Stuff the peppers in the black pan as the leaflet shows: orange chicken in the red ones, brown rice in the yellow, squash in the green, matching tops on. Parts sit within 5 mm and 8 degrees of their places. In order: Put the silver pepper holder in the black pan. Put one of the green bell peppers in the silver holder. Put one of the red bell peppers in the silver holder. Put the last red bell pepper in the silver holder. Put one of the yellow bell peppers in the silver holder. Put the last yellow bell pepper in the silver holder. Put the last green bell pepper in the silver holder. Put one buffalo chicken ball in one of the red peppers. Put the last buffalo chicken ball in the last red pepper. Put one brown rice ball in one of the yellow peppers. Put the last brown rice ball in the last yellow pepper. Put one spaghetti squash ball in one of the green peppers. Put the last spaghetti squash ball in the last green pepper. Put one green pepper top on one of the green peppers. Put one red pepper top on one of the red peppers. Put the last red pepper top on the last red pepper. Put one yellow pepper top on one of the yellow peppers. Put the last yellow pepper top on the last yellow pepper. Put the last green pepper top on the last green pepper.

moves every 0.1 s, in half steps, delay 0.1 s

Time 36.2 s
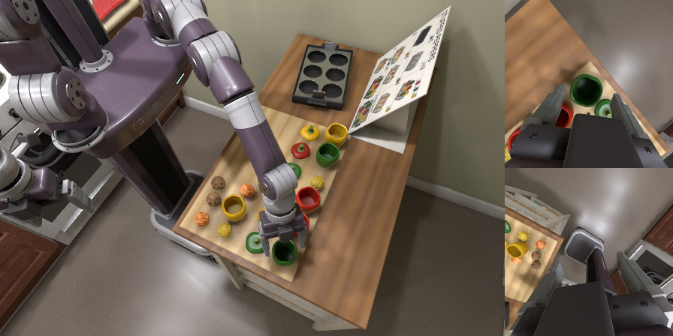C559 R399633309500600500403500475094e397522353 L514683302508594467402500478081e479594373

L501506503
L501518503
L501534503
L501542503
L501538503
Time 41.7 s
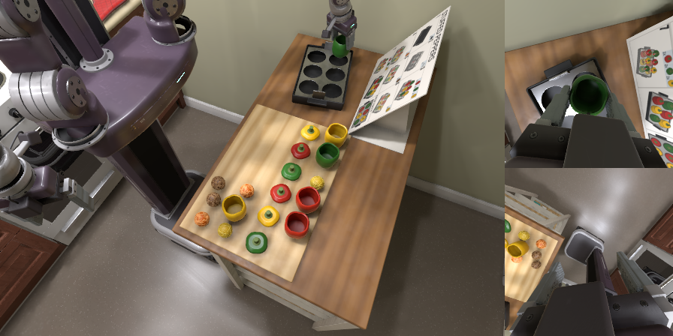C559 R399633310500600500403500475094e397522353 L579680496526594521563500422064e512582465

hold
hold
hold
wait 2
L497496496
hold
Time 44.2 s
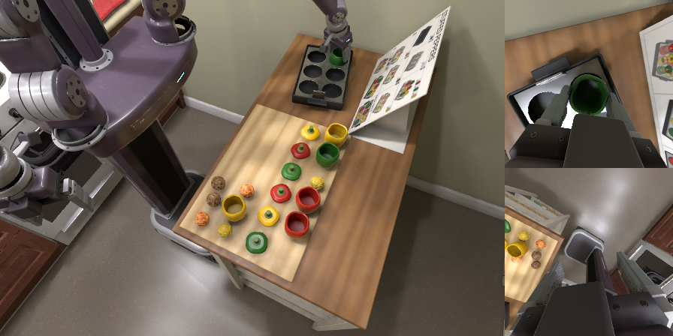C559 R399633310500600500403500475094e397522353 L579694496527594522563500422064e513596466

L498498499
hold
L498490499
L498474499
L492458485
L483448455500502500500
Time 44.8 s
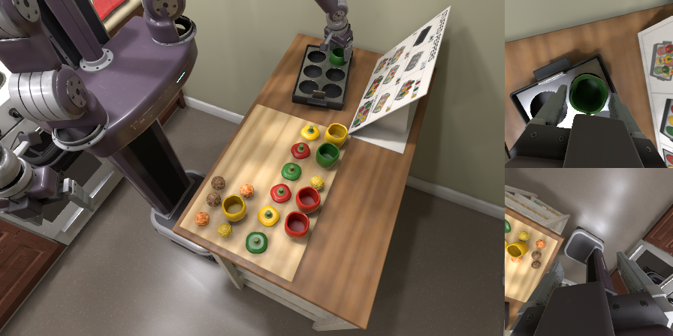C559 R399633310500600500403500475094e397522353 L579691496527594522563500422074e513594466

L475450423500510500500
L468462402501522503500
L463476390500530504500
L463484386500534504500
L463488386500536504506
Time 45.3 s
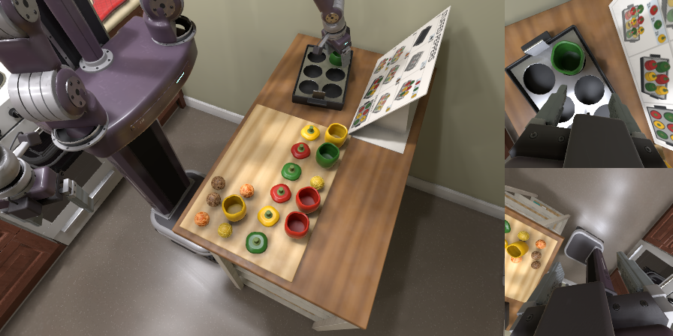C559 R399633310500600500403500475094e397522353 L572682473529594518550501413074e511578456

L463492386500536504500
L463494386500536504500
L462496385500538504500
L460496384500538504500
L460496384498536504500
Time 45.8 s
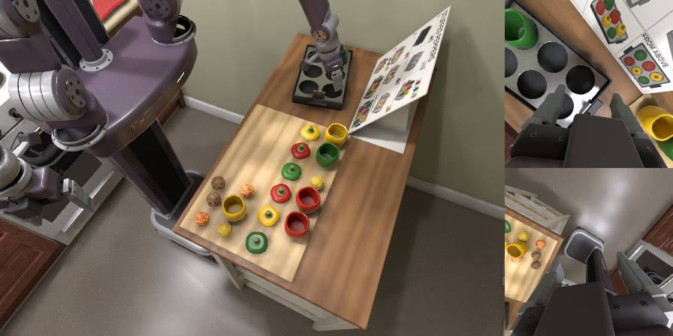C559 R399633310500600500403500475094e397522353 L563681444530595509519504402080e507570441

L462498385498536504500
L462500385500538504500
L460500384500538504500
L460500384498538504500
L460500384498538504500
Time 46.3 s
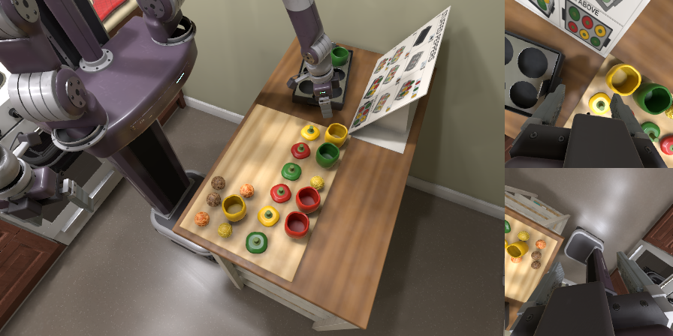C559 R399633310500600500403500475094e397522353 L554680414529596500487504401080e503567426

L460500384500536504500
L459500385500536504500
L461500386498538504500
L461500386498538504500
L459500385498538504500
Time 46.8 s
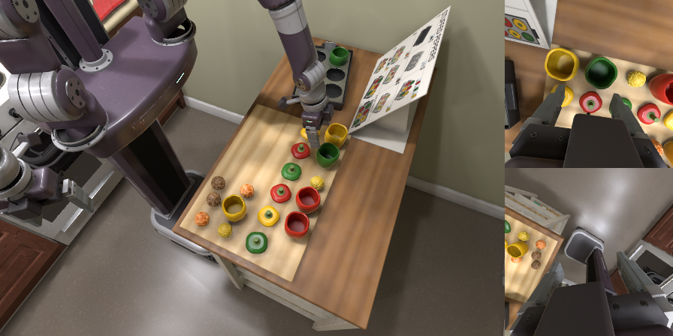C559 R399633309500600500403500475094e397522353 L545680385525597492455504411080e499566409

L459500385498538504500
L459500385500536504500
L461502386500536504500
L461502386498538504500
L458502387497538505500
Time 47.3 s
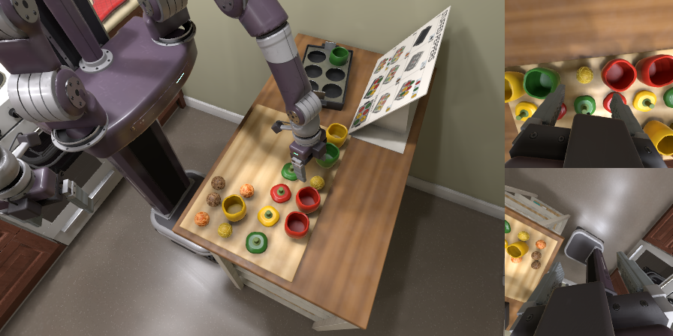C559 R399633309500600500403500475094e397522353 L535681355518597486429503430080e493570394

L460502388497536505500
L461502391498534504500
L463504394499528502500
L469506413497518501500
L477510440497510501500
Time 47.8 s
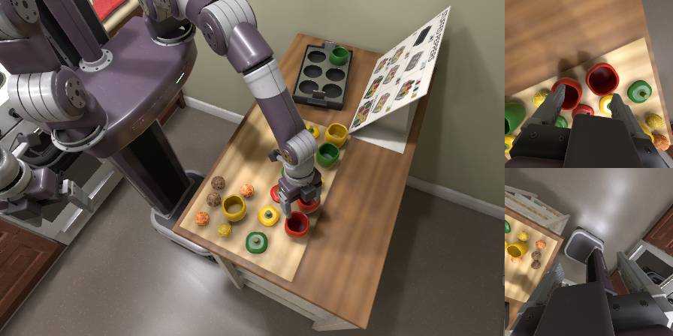C559 R399633309500600500403500475094e397522353 L526682327510598483412501452080e487582382

L487508468
L495502488
hold
hold
hold
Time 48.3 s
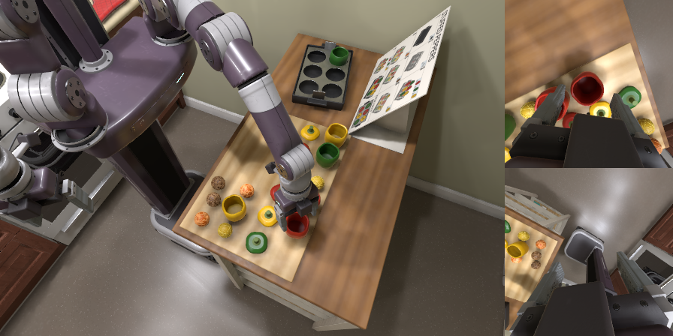C559 R399633309500600500403500475094e397522353 L524683321509598482411500455080e485588378

hold
hold
L503498504
L502498505
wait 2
L499498502
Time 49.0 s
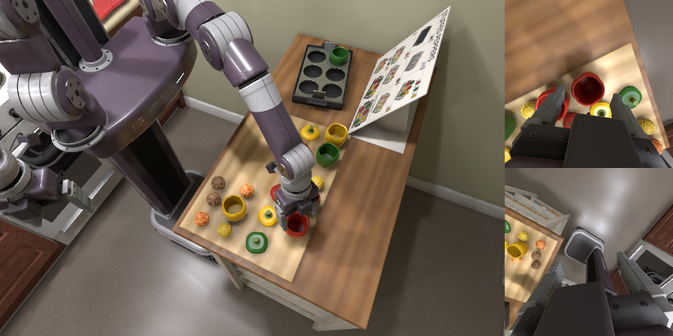C559 R399633309500600500403500475094e397522353 L524684321510598482411500455080e485588378

L499500502
L499508502
L498518504
L498534504
L498544504
L498538504
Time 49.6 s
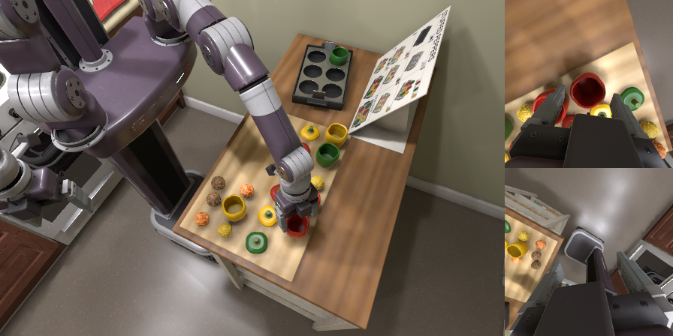C559 R399633309500600500403500475094e397522353 L524688321509598482411500455080e485592378

L498526504500500500482
L498512504
L498506504
hold
hold
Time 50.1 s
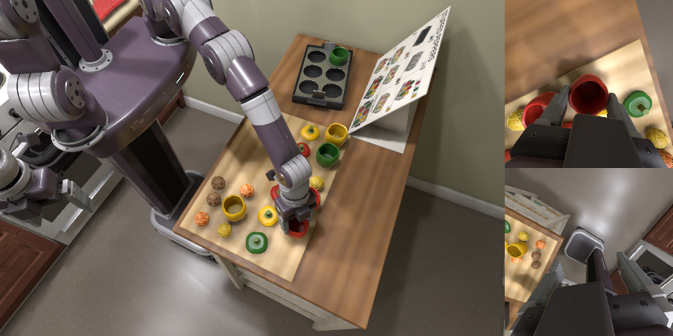C559 R399633309500600500403500475094e397522353 L524693321510598482411500455065e485597378

L498506504500500500496
hold
hold
L498488504
L498468504
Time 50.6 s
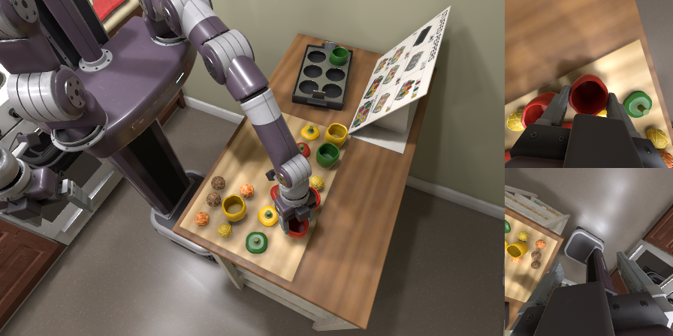C559 R399633309500600500403500475094e397522353 L524693321510598481411500455064e485597378

L503434504500498500500
L504412514500496500500
L511406540500492500500
L517418566500488500500
L527446589500486500500
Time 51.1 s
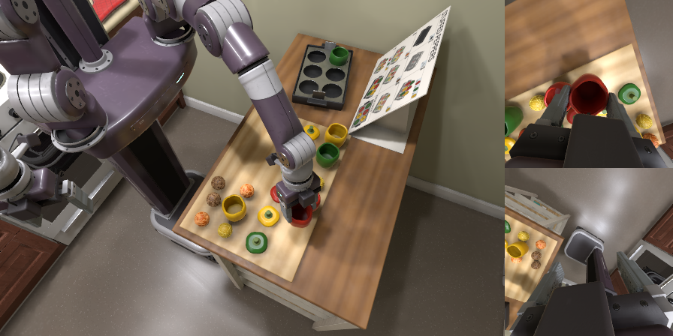C559 R399633309500600500403500475094e397522353 L525676326511598481413500451064e485581380

L533474604502486501500
L535492609502484501500
L535498609502484501500
L534498611502484501500
L533496613502486501500
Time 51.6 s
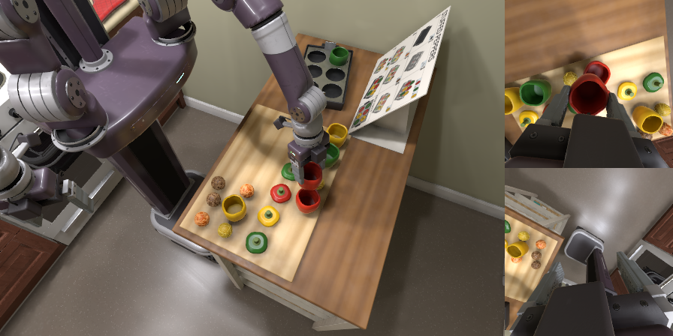C559 R399633309500600500403500475094e397522353 L534671352513598483420500440064e490566393

L535498614500486500500
L535498614500484500500
L536498612503484499500
Re500502500 L534498611503484499500e529484556
L534498611502484501500
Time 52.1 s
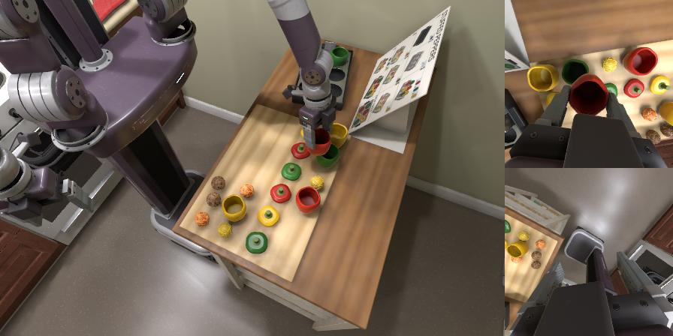C559 R399633309500600500403500475094e397522353 L543671380515598485428500430064e497561408

L533498613500484500500
L533500613500486500500
L534498611501486498500
L532498610503484499500
L532498610503484499500
